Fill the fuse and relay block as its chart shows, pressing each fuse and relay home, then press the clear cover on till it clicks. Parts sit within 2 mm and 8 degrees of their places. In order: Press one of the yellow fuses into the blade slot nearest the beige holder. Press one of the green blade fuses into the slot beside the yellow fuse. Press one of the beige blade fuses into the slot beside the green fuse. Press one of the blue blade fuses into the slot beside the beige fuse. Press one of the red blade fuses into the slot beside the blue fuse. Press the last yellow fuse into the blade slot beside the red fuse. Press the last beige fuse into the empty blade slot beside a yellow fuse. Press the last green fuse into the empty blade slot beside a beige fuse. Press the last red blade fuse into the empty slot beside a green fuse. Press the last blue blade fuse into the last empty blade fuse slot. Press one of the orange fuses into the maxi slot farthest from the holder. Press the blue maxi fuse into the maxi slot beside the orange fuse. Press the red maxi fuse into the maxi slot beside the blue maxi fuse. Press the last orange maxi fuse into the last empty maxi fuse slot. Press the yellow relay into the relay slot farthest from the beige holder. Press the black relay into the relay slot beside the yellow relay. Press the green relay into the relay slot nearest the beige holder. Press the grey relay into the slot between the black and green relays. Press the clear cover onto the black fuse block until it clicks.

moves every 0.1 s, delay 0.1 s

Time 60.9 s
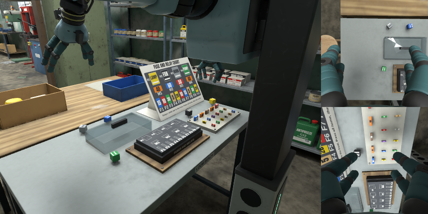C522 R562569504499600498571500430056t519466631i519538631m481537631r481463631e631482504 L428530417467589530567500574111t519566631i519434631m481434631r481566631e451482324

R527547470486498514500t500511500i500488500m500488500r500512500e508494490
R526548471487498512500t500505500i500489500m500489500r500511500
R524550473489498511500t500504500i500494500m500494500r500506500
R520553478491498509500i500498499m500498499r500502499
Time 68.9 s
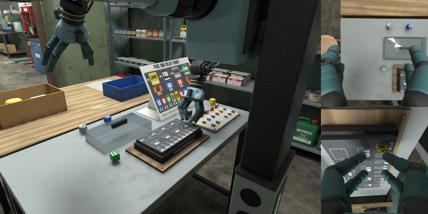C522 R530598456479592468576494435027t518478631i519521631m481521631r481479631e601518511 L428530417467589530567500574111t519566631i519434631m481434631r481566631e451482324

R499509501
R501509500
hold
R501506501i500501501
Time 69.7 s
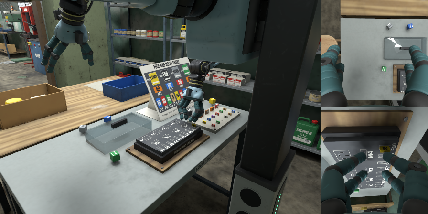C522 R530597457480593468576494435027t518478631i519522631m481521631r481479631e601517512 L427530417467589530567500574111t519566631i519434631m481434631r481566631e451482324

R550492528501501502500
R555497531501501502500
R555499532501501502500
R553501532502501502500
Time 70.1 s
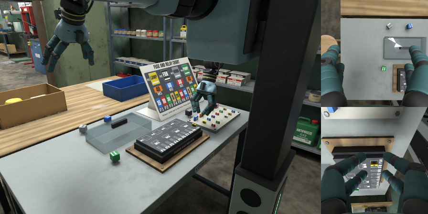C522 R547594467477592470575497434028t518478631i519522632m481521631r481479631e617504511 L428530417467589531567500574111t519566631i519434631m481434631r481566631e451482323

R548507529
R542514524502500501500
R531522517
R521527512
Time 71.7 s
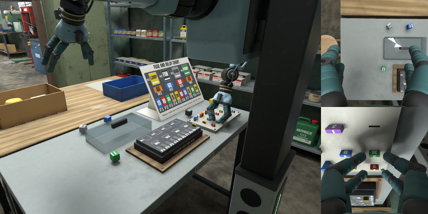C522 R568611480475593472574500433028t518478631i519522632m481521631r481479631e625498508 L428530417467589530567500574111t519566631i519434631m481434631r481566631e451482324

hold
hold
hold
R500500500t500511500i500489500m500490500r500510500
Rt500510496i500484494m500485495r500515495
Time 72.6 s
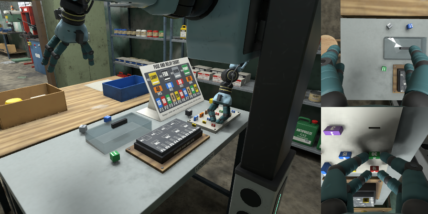C522 R568612480475593472574500433017t518484631i519517631m481512630r481488631e624499508 L428530417467589530567500574111t519566631i519434631m481434631r481566631e451482324

Rt500535476i500452458m500459461r500541461
Rt500531480i500454463m500466470r500534470
R501494499t500530482i500454464m500467472r500533472
R501484499i500455464
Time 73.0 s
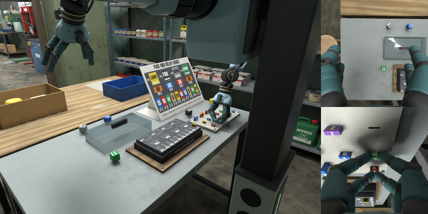C522 R568612480475593472574500433012t518488629i519515631m481505627r481495627e624499508 L428530417467589530567500574111t519566631i519434631m481434631r481566631e451482324

R498470497t501529483i500455465
R494459494
R485457487m500468473r500532473
R473466477499500500500
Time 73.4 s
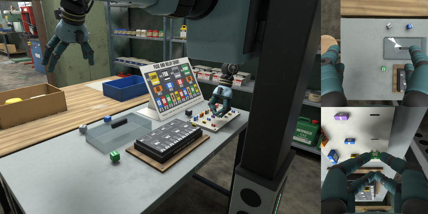C522 R566601479475593472574500433012t519487629i519515631m481505627r481495627e627493507 L428530417467589530567500574111t519566631i519434631m481434631r481566631e451482324

R462478468498500499500
R456490463498499499500t499528484i500456466m500468474r500532474
R454496462498499499500e465540514
R454499461498499499500
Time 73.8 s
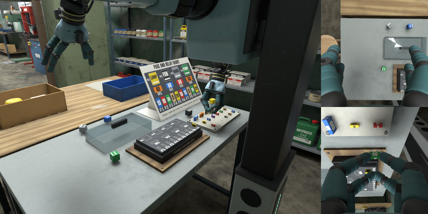C522 R553594468476593471575498434012t519487629i519515631m481505627r481495627e625496508 L428530417467589530567500574111t519566631i519434631m481434631r481566631e451482324

R455499462499499498500
R456499462
R461501467
R469505473499500500500
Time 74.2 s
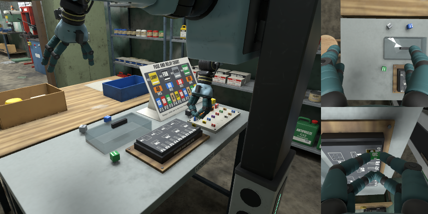C522 R537594455479593469575496434012t518487629i519515631m481505627r481495627e609512512 L428530417467589530567500574111t519566631i519434631m481434631r481566631e451482324

R480510482
R489515489
R496514495
R500509498
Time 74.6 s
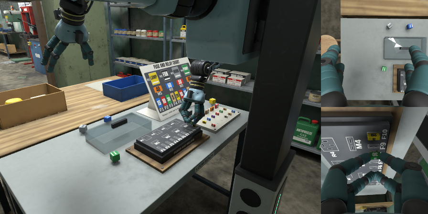C522 R529598448479593468575495434012t518487629i519515631m481505627r481495627e599521510 L428530417467589530567500574111t519566631i519434631m481434631r481566631e451482324

hold
hold
hold
R501501501
R501502501
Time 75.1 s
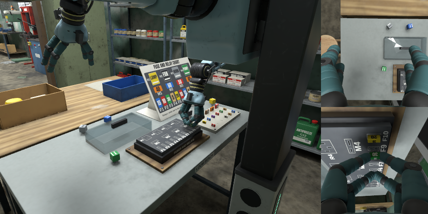C522 R529599448479592468575495434012t518487629i519515631m481505627r481495627e598523509 L428530417467589530567500574111t519566631i519434631m481434631r481566631e451482324

R500504501
R500504499
R500504499
R501504499
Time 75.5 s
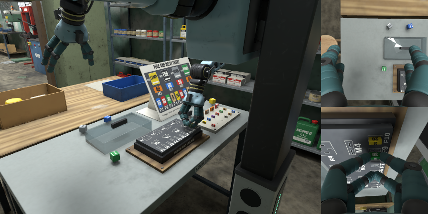C522 R529601448479592468575495434012t518487629i519515631m481505627r481495627e598523509 L428530417467589530567500574111t519566631i519434631m481434631r481566631e451482324

R501505500
R501505500
hold
hold
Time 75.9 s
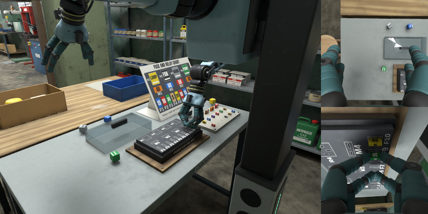C522 R529602448479592468575495434012t518487629i519515631m481505627r481495627e598523509 L428530416467589531567500574111t519566631i519434631m481434631r481566631e451482324

hold
R501506500t501527485i500455465
R501507500t500521490i500463476m500475482r500525482
R501505500t500507497i500486494m500491495r500509495
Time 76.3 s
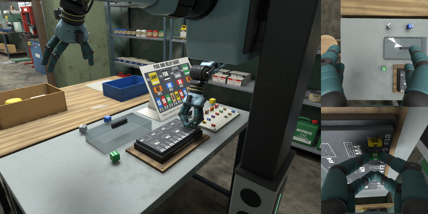C522 R529602448479593469575495434012t518487629i519515631m481505627r481495627e598524509 L428530417467589531567500574111t519566631i519434631m481434631r481566631e451482324

R501502500t500499500i500501500m500501500r500499500
R501500500t500497500i500503500m500503500r500497500
R501498500t500495500i500505500m500505500r500496500
R501493500t500492501i500505500m500510502r500490502
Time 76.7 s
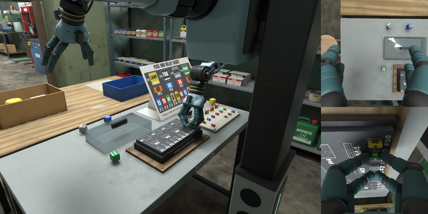C522 R529602448479593469575495434017t518485629i519518631m481507628r481492628e598524508 L428530417467589530567500574111t519566631i519434631m481434631r481566631e451482324

R500488500t500493502m500511503r500489503e498494505
R497486502t500497501i500502500m500510503r500490503
R494489505m500507502r500493502
R492494508i500499500
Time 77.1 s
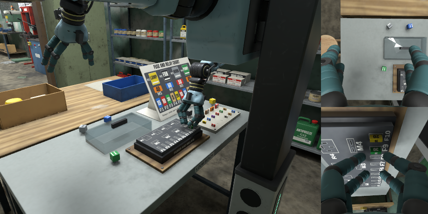C522 R528599449479592468575495434028t518478631i519522631m481518630r481482630e597522510 L428530417467589530567500574111t519566631i519434631m481434631r481566631e451483324

R491499509
R494504507
R497508503m500501500r500499500
R500510501
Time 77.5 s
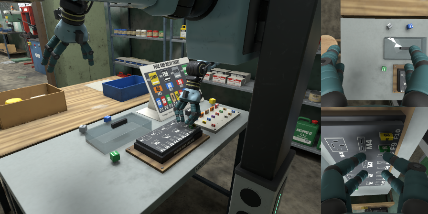C522 R525598452479592468575495434027t518478631i519521631m481521631r481479631e596521511 L428530417467589530567500574111t519566631i519434631m481434631r481566631e451483324

R501509499
R501508500i500501500
R501505501
R502494502i500502502
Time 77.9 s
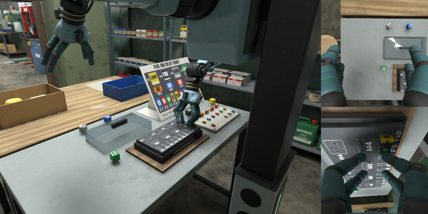C522 R525600451479592468575494434025t518478631i519520629m481521631r481479631e595522510 L428530416466589531567500574111t519566631i519434631m481434631r481566631e451482324

R507482506i500502503
R521479516
R537484528i500500501
R548492537501500501500i500500499
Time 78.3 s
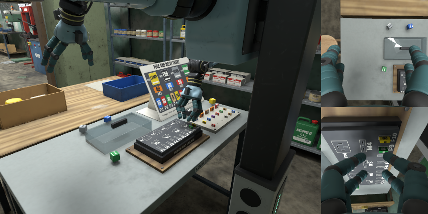C522 R529595455479593468575495434028t518478631i519522632m481521631r481479631e599519511 L427530417467589530567500574111t519566631i519434631m481434631r481566631e451483324

R552497540
R553500541501500501500i500500499
R552500541
R551500541501501501500
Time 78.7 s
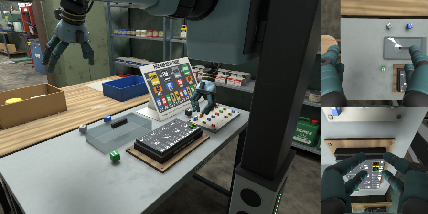C522 R547594469477592469575496434027t518478631i519522631m481521631r481479631e617504511 L428530417467589531567500574111t519566631i519434631m481434631r481566631e451483324

R551500541501501501500
R552500541501501501500
R552500541501500501500
R551500541502500501500
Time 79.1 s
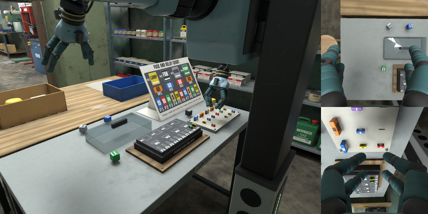C522 R565594484476592470574498433027t518478631i519522631m481521631r481479631e629488505 L428530417467589531567500574111t519566631i519434631m481434631r481566631e451483324

R550501540e514479485
R547506537
R541512532500500501500
R531521523
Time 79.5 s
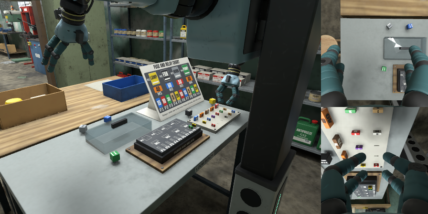C522 R583595498475593472574500433027t518478631i519522631m481521631r481479631e635480500 L428530417467589530567500574111t519566631i519434631m481434631r481566631e451482324

R520527516501500500500
R511530508
R506528503
R503518500
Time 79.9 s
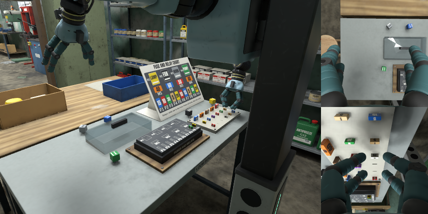C522 R589604504474592472574500433027t518478631i519522631m481521631r481479631e633484502 L428530417467589530567500574111t519566631i519434631m481434631r481566631e451482324

hold
R501502499
hold
hold
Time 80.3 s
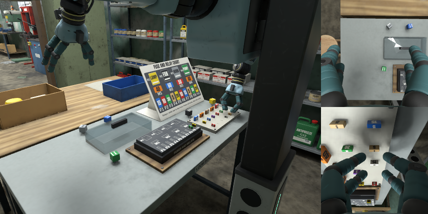C522 R590608504475593472574500433027t518478631i519522631m481521631r481479631e631487504 L428530417467589530567500574111t519566631i519434631m481434631r481566631e451482324

R500506499
R500511499
R500512499
R501508499
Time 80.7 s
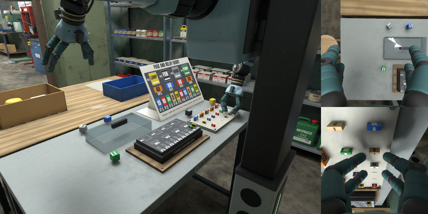C522 R590610504475593472574500433027t518478631i519522631m481521631r481479631e630489505 L428530417467589530567500574111t519566631i519434631m481434631r481566631e451482324

R500504499
hold
hold
hold
hold
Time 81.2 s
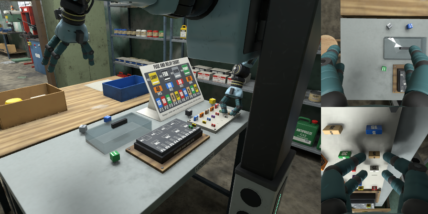C522 R590612504475593472574500433027t518478631i519522631m481521631r481479631e629490505 L428530417467589530567500574111t519566631i519434631m481434631r481566631e451482324

Rt500510500i500489500m500490500r500510500
Rt500509497i500486495m500486495r500515495
Rt500503500i500497500m500496500r500504500
Rm500496500r500503500
Rt500513495i500480492m500484493r500516493
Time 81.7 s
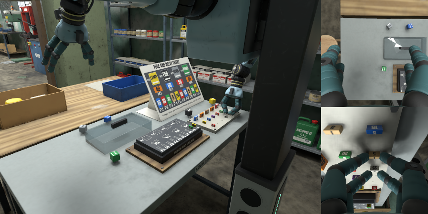C522 R590612504475593472574500433016t518484630i519516630m481512629r481489629e629490505 L428530417467589530567500574111t519566631i519434631m481434631r481566631e451482324

Rt501528485i500460474m500464475r500536475
Rt501536475i500451456m500457458r500543458
Rt500534477i500453457m500462463r500538463
R501494499i500452456r500538463
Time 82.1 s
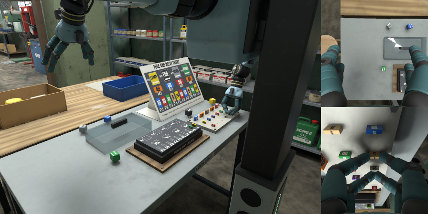C522 R590612504475593472574500433012t519486629i519514630m481505627r481495627e629490505 L428530417467589530567500574111t519566631i519434631m481434631r481566631e451482324

R501483499
R498468497
R493456492
R483456483
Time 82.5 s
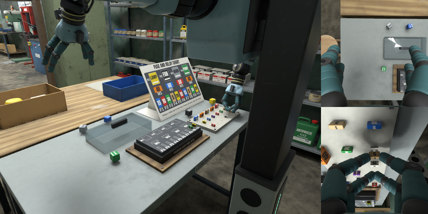C522 R590607504475593472574500433011t518487629i519514630m481505627r481496627e632486504 L428530417467589530567500574111t519566631i519434631m481434631r481566631e451482324

R470467471499500500500
R460481462
R455491457498500500500
R453497456
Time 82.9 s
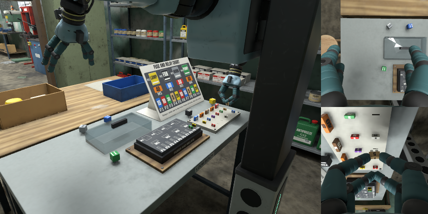C522 R581594496475593472574500433011t518487629i519514630m481505627r481496627e634479501 L428530417466589530567500574111t519566631i519434631m481434631r481566631e451482324

R453499455498499500500
R454499455499499499500
R454499456
R454499456499500499500
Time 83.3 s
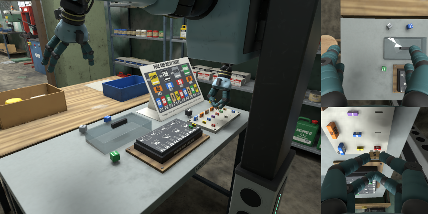C522 R564594480477593470575498434011t518487629i519514630m481505627r481496627e629488505 L428530417467589530567500574111t519566631i519434631m481434631r481566631e451482324

R454499456e465542515
R455499456
R455499457499500500500
R455499457t501532479i500452455
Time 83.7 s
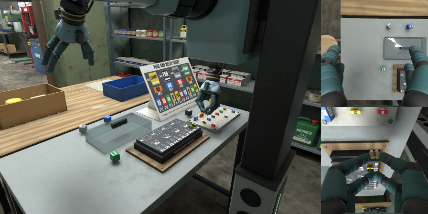C522 R547594465478593469575496434011t518487629i519514630m481505627r481496627e618503511 L428530417467589530567500574111t519566631i519434631m481434631r481566631e451482324

R456500457499499499500
R460501461
R467504468
R478509477
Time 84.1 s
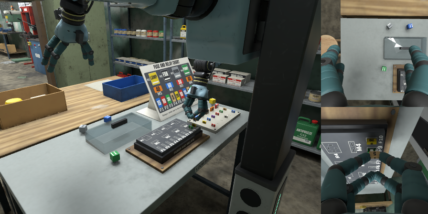C522 R533594451479592468576495435011t519487629i519514630m481505627r481496627e601519511 L428530417467589530567500574111t519566631i519434631m481434631r481566631e451482324

R488515487e482514493
R496515494e491507496
R500510499
hold
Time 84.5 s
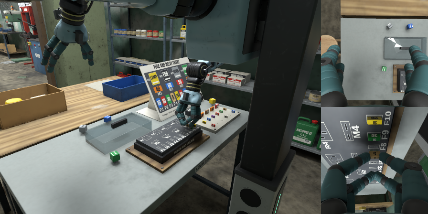C522 R525598444480593468576494435011t519487629i519514630m481505627r481496627e593525508 L428530417467589530567500574111t519566631i519434631m481434631r481566631e451482324

hold
hold
hold
R501501499
R501502499i501452454
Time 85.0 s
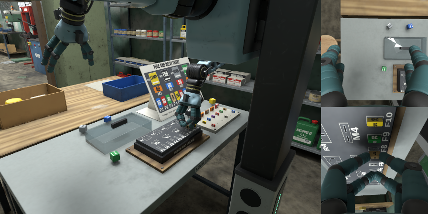C522 R525599444479592468576495435011t519487629i519514630m481505627r481496627e593526508 L428530417467589530567500574111t519566631i519434631m481434631r481566631e451482324

R500503498
R500503498
R500504499
R501504500
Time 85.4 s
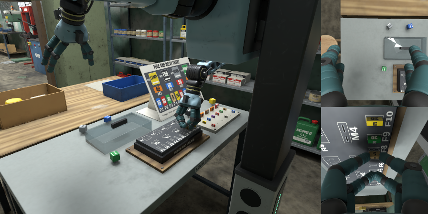C522 R525600443479592468576495435011t519487629i519514630m481505627r481496627e592526508 L428530417467589530567500574111t519566631i519434631m481434631r481566631e451482324

R501505500
R501505500
hold
hold
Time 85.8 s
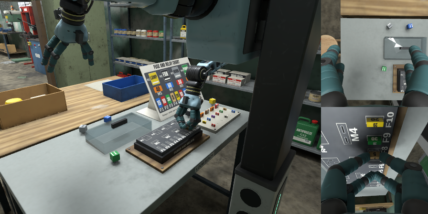C522 R525601443479593468576495435011t519487629i519514630m481505627r481496627e592527507 L428530416467589531567500574111t519566631i519434631m481434631r481566631e451482324

Rt499532480i501452453
hold
hold
R501505500
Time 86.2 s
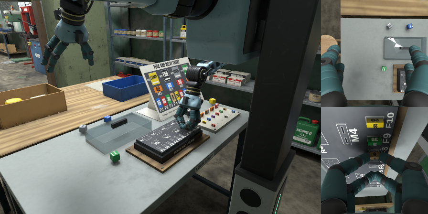C522 R525602443479593468576495435011t518487629i519514630m481505627r481496627e592527507 L428530417467589531567500574111t519566631i519434631m481434631r481566631e451482324

R501507500t500525486i501459468m500469475r500531474
R501505500t500509496i501483492m500488493r500512493
R501502500t500499500i500501500m500501500r500499500
R501499500t500497500i500503500m500503500r500497500
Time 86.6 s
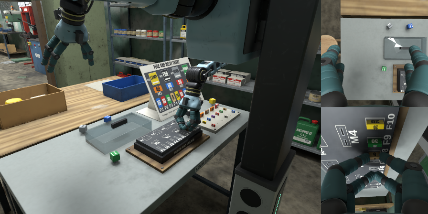C522 R525603443479593468576495435013t518486629i519515630m481505627r481495627e592527507 L428530417467589531567500574111t519566631i519434631m481434631r481566631e451482324

R501497500t500496500i500504500m500504500r500496500
R501493500
R500488500t500499500
R498487503t500500501i500501500m500507502r500493502
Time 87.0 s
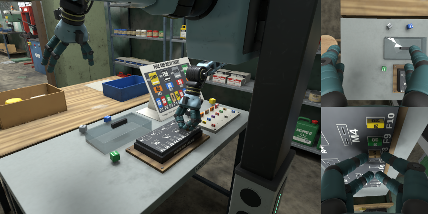C522 R525601443479592468576495435021t518482629i519519630m481509627r481491627e592527507 L428530417467589530567500574111t519566631i519434631m481434631r481566631e451482324

R495489506t501498502i500502501m500509503r500491503
R492494508t501497502m500509503r500490503
R491499509m500507502r500493502
R494505507i500501500r500495501
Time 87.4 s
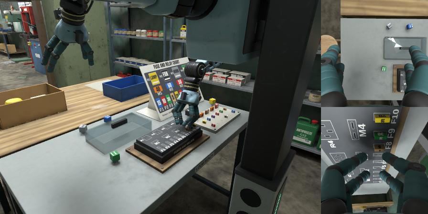C522 R522598446479592468576495435025t518480631i519521631m481517630r481482630e592525508 L428530417467589530567500574111t519566631i519434631m481434631r481566631e451482324

R497508504t500499500m500503501r500497501
R500509501
R501508500
R501508500
